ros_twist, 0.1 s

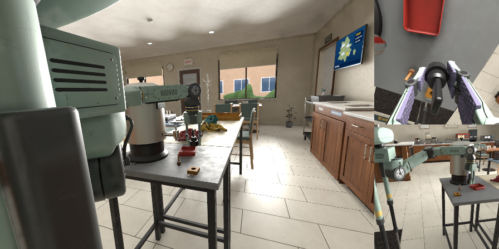R 800 55 106, 1 0 -100, 44 -90 0, 40. Base. Camera 57 -265 338, 89 42 -18, 42 -91 -5

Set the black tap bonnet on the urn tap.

twist: {linear: {x: 0.019, y: 0.083, z: 0.228}, angular: {x: 0.00, y: 0.03, z: -0.19}}
gripper: {position: 0.030}
cmd_vel: {linear: {x: 0.000, y: 0.000}, angular: {z: 0.00}}
